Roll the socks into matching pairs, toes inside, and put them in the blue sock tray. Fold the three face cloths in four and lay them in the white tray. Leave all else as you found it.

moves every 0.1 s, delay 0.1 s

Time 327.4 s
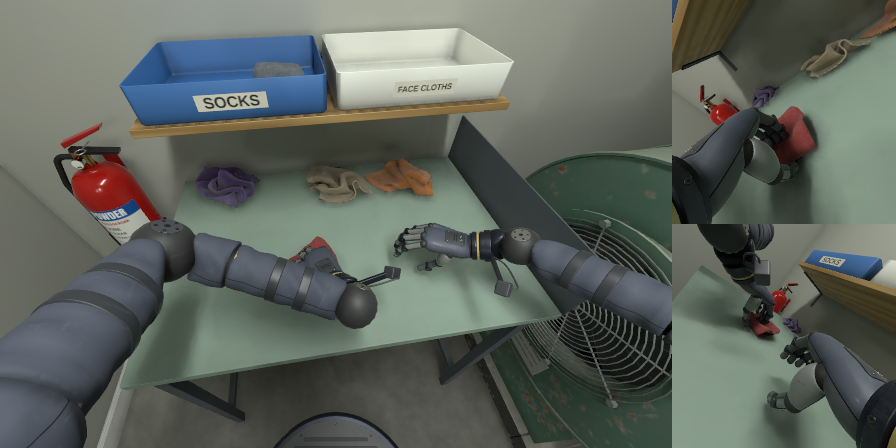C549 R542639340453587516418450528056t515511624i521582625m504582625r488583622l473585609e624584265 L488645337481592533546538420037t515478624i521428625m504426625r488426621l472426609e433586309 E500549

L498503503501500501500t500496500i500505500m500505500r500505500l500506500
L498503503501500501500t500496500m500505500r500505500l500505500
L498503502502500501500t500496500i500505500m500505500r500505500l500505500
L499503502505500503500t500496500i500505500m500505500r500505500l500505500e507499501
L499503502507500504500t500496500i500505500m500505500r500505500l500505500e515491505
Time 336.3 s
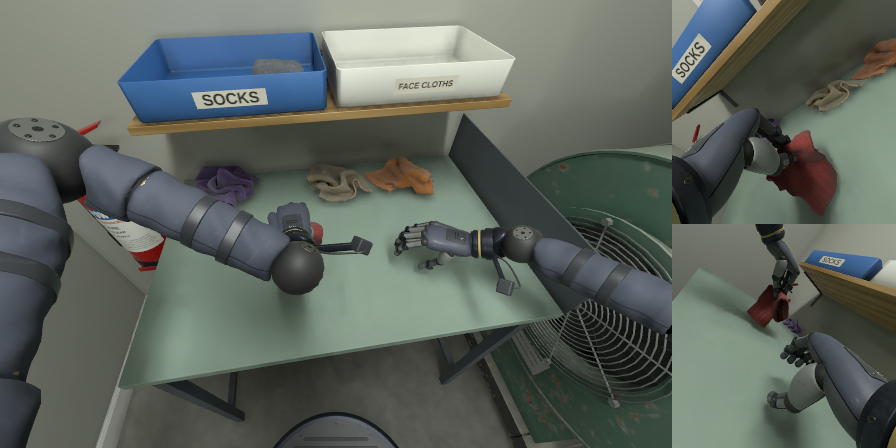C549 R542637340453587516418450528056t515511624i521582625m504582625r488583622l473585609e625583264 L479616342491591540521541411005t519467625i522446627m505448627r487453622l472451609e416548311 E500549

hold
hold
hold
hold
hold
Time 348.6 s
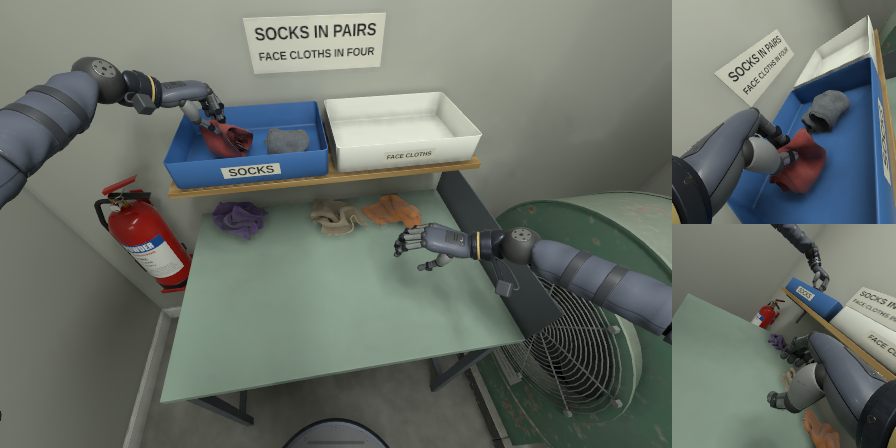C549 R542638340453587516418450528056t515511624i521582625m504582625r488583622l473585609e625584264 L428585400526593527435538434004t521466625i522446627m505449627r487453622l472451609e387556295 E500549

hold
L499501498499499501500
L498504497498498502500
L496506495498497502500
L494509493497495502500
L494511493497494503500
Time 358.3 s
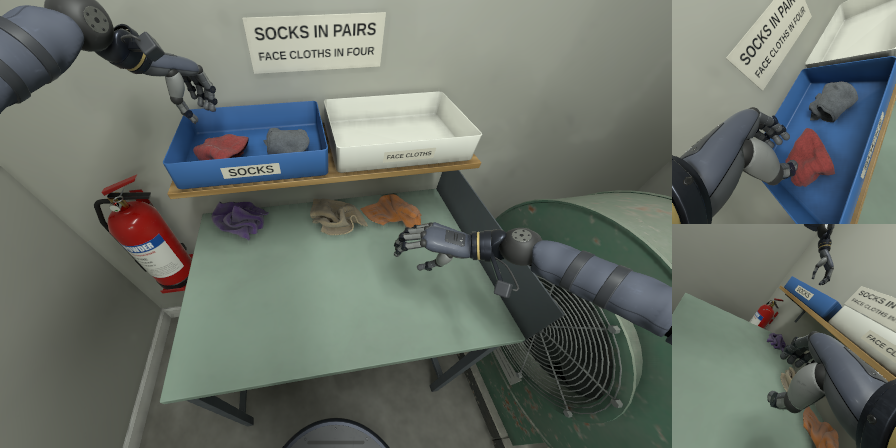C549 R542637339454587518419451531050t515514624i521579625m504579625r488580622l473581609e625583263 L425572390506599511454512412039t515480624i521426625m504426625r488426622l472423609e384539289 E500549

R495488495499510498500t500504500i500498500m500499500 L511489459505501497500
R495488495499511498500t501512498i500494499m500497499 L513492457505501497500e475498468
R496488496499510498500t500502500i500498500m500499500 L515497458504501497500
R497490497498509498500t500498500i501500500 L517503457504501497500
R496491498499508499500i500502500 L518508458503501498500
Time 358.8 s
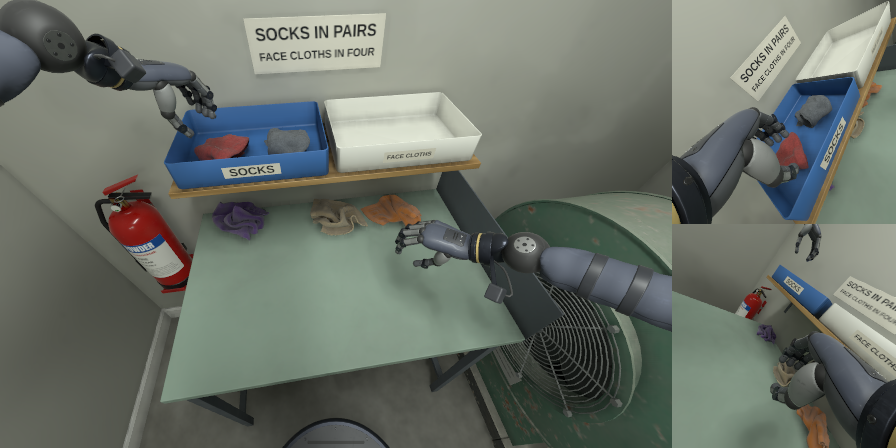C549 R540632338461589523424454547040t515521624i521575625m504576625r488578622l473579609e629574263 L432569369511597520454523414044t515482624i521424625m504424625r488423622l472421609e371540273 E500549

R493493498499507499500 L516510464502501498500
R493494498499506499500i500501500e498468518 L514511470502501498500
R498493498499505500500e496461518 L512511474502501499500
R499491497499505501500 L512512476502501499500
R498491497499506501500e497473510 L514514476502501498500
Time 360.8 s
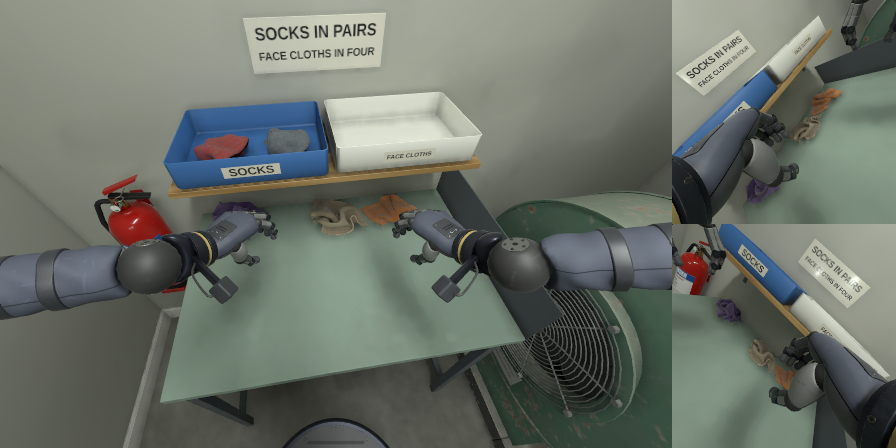C549 R535616334481593532453463580044t515518624i521576625m504576625r488577622l473579609e624542277 L460616333519593532454537419044t515483624i521424625m504424625r488423622l472421609e367561267 E500549

B500500501
B500500508
B500500520
R499500500 L499500500 B500500535
B500500548
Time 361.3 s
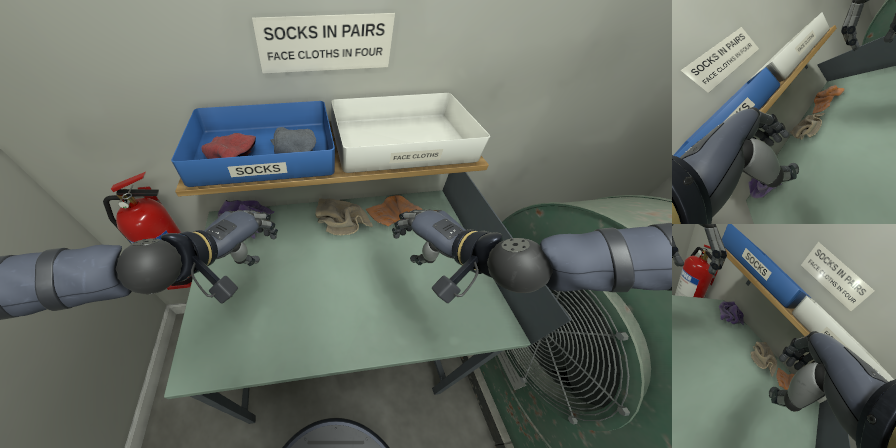C549 R535616333481593532453463580044t515518624i521576625m504576625r488577622l473579609e624542274 L459616333518593532454537419044t515483624i521424625m504424625r488423622l472421609e367561269 E500549

R497499500 L497500500 B500500558
B500500566
R499500500 L499500499 B500500572
R500500500 B500500575
B500500576
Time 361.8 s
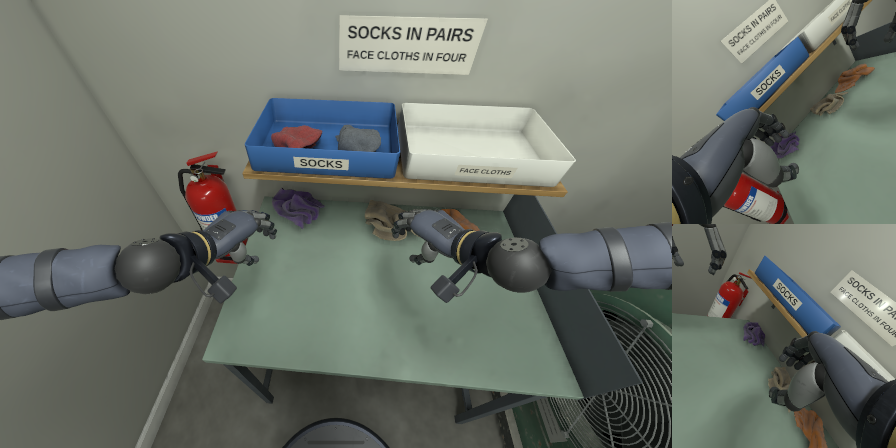C549 R534616333481593532453463580044t515518624i521576625m504576625r488577622l473579609e623542277 L459616333519593532454537419044t515483624i521424625m504424625r488423622l472421609e366561266 E500549

B500500575
B500500571
B500500564
B500500554
B500500543
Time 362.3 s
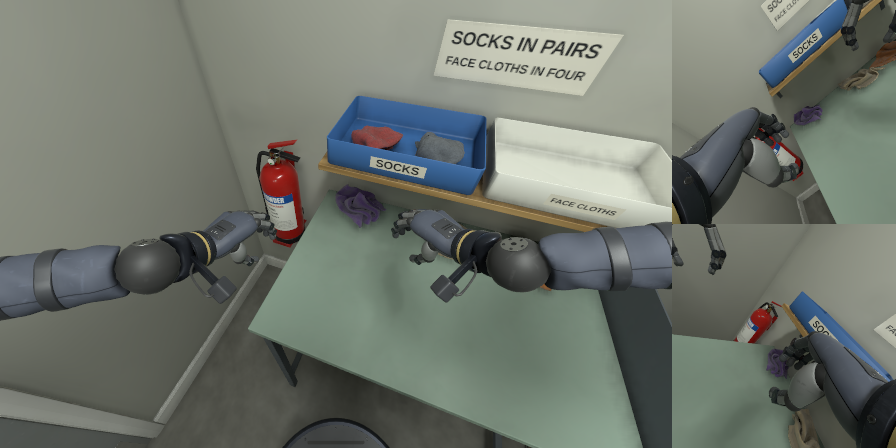C549 R535616334482593532453463580044t515518624i521576625m504576625r488577622l473579609e625542275 L459616333519593532454537419044t515483624i521424625m504424625r488423622l472421609e368561268 E500549

B500500531
L502500500 B500500517
R502500500 B497500505
L502500501 B488500500
R502500498 B475500499
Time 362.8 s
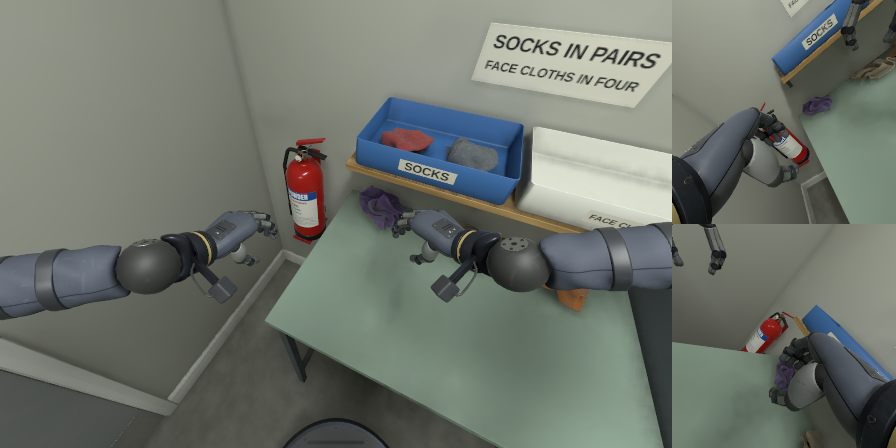C550 R535616333481593532453463580044t515518624i521576625m504576625r488577622l473579609e624542275 L460616332519593532454537419044t515483624i521424625m504424625r488423622l472421609e367561265 E500549

B461500500
B450500500
B442500500
B438500500
B439500500
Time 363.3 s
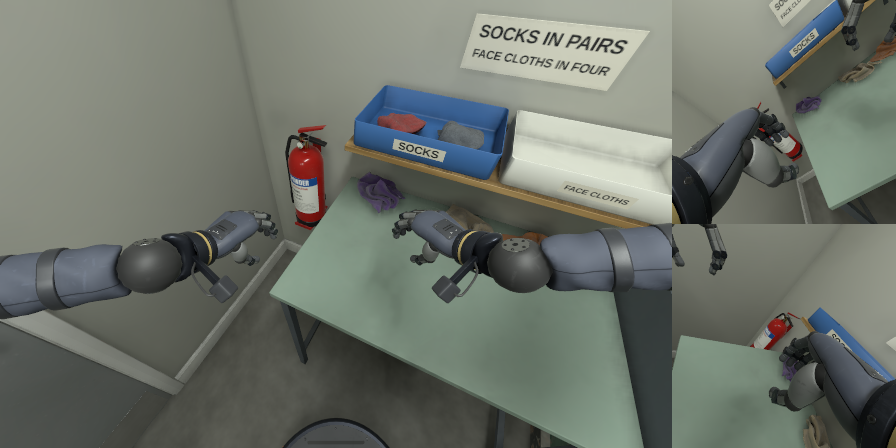C549 R535616333481593532453463580044t515518624i521576625m504576625r488577622l473579609e624542277 L460616333519593532454537419044t515483624i521424625m504424625r488423622l472421609e367561267 E500549

B443500500
B450500500
B460500500
B473500500
L500501503 B487500500
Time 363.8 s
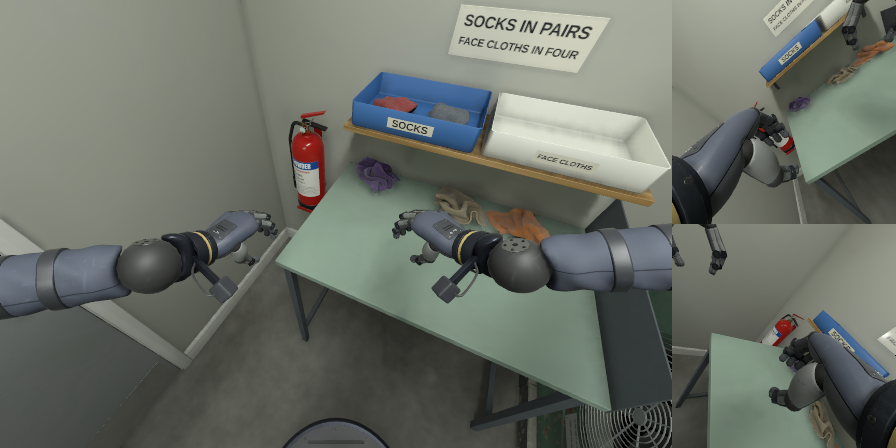C549 R535615334481593533453462580044t515518624i521576625m504576625r488577622l473579609e624543279 L460615333519593533454538419044t515483624i521424625m504424625r488423622l472421609e367562269 E500549

B497500496
B501500487
B501500474
B500500462
R502498496 L502498497 B500500451
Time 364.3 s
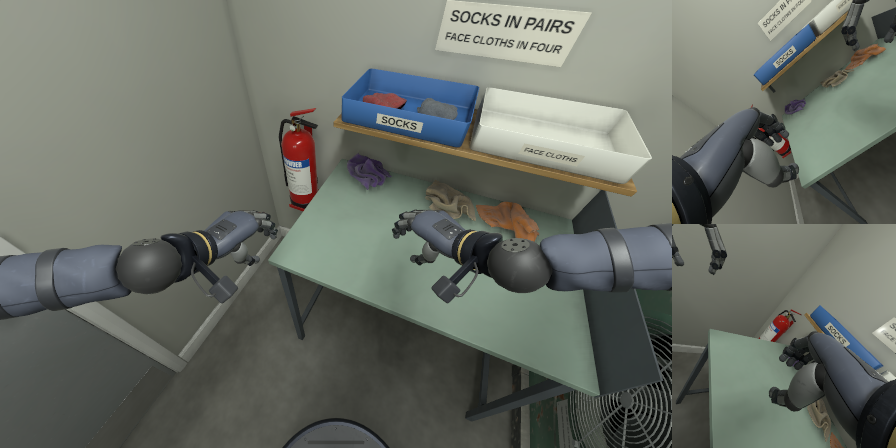C550 R535616333482593532453463580044t515518624i521576625m504576625r488577622l473579609e624542276 L460616333519593532454537419044t515483624i521424625m504424625r488423622l472421609e367561266 E500549

B500500442
L502500501 B500500435
R501501502 L501501502500501500500 B500500429
B500500424
B500500421
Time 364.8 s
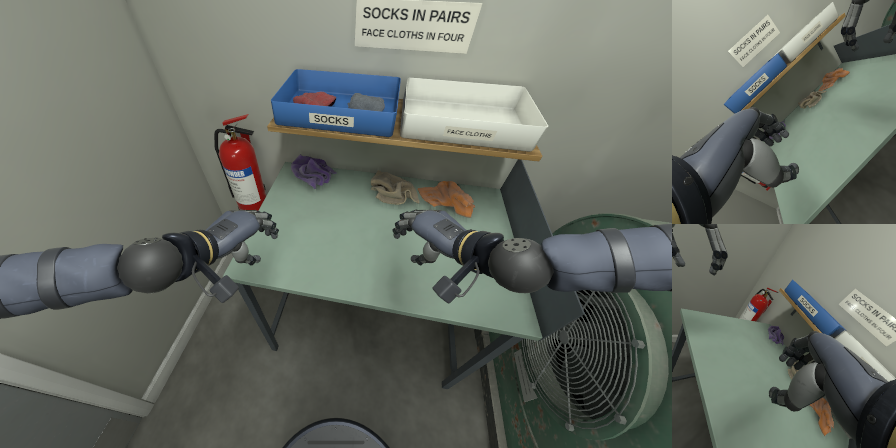C549 R535616333481593532453463580044t515518624i521576625m504576625r488577622l473579609e622542279 L460616333519593532453537420044t515483624i521424625m504424625r488423622l472421609e366561263 E500549

B500500420
B500500421
B500500424
B500500428
B500500434
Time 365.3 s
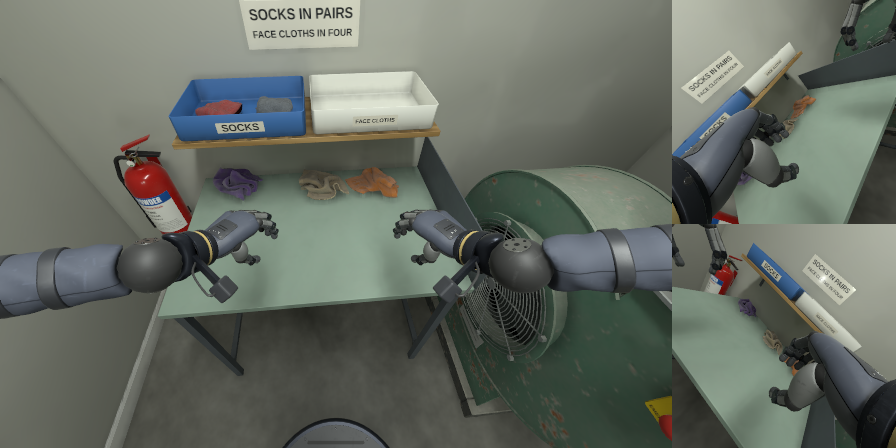C549 R535616333481593532453463580044t515518624i521576625m504576625r488577622l473579609e624542276 L460616333519593532453537420044t515483624i521424625m504424625r488423622l472421609e367561267 E500549

B500500441
B500500450
B500500460
R498500500 B500500471
L498500500 B500500483
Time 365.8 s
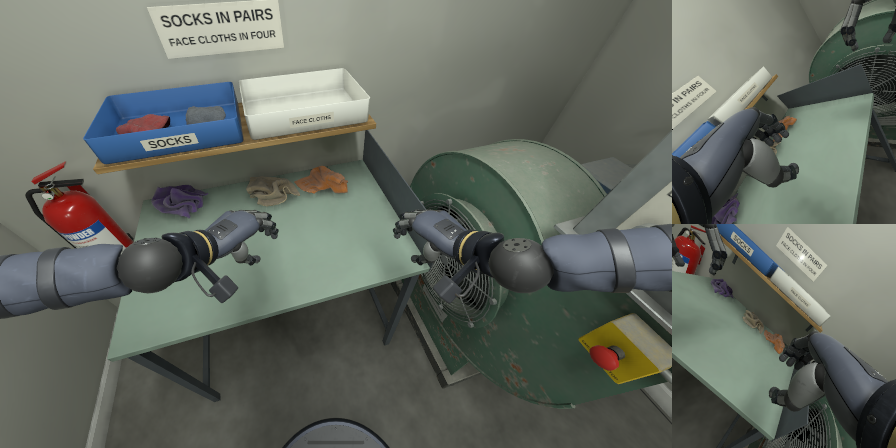C549 R535616333481593532453463580044t515518624i521576625m504576625r488577622l473579609e623542276 L460616333519593532453537420044t515483624i521424625m504424625r488423622l472421609e366561267 E500549

L497500499500499500500
B501500500
R499500500 B502500501
B504500501
R500500501 B506500500
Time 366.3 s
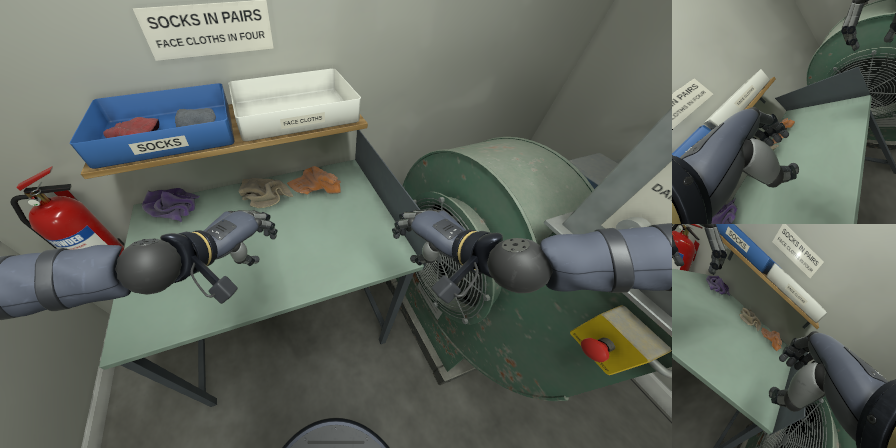C549 R535616333481593532453463580044t515518624i521576625m504576625r488577622l473579609e624542277 L460616333519593532454537419044t515483624i521424625m504424625r488423622l472421609e367561267 E500549

B507500500
B508500500
B509500500
L500500500 B510500500
B511500500
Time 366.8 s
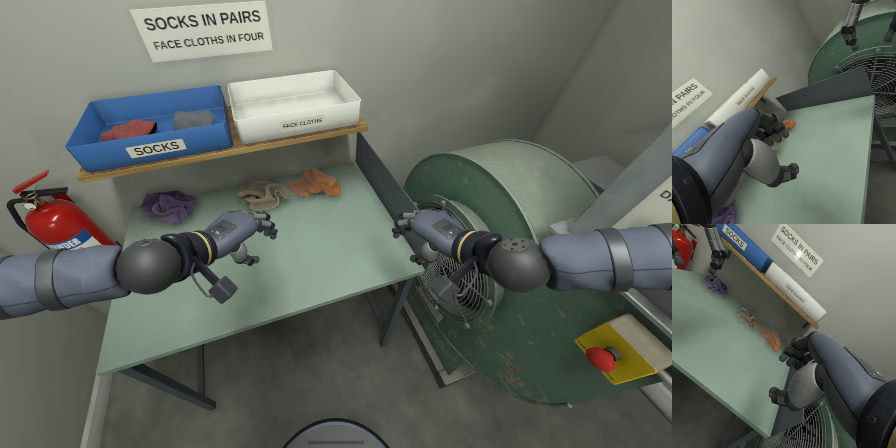C549 R535616333481593532453463580044t515518624i521576625m504576625r488577622l473579609e624542277 L460616333518593532454537419044t515483624i521424625m504424625r488423622l472421609e367561267 E500549

B511500500
B510500500
B510500500
B509500500
B509500500
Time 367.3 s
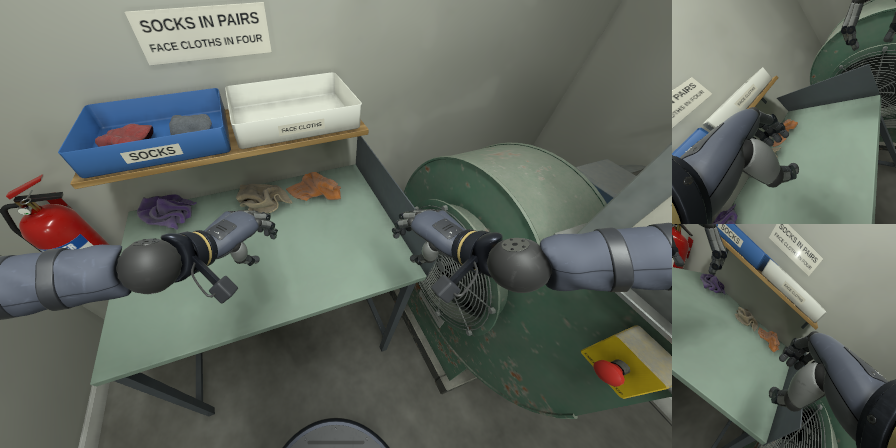C549 R535616333481593532453463580044t515518624i521576625m504576625r488577622l473579609e624542276 L460616333518593532454537419044t515483624i521424625m504424625r488423622l472421609e367561266 E500549

B507500500
B506500500
B505500500
B504500500
hold
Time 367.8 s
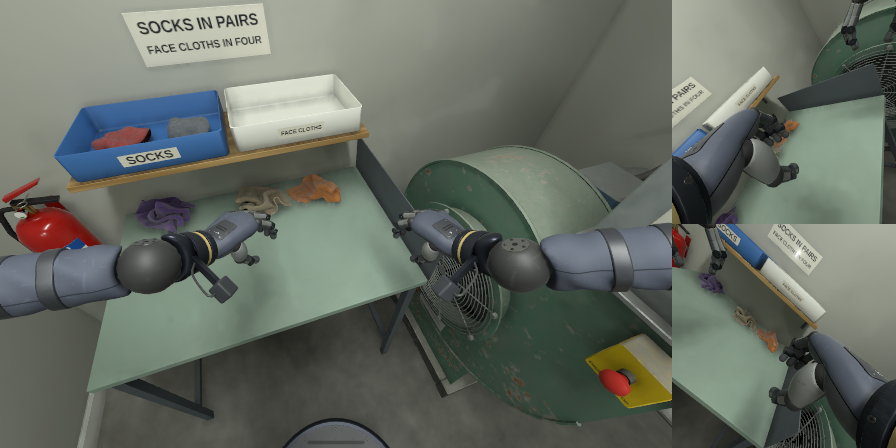C549 R535616333481593532453463580044t515518624i521576625m504576625r488577622l473579609e624542277 L460616333518593532454537419044t515483624i521424625m504424625r488423622l472421609e367561267 E500549

hold
hold
hold
hold
hold
hold
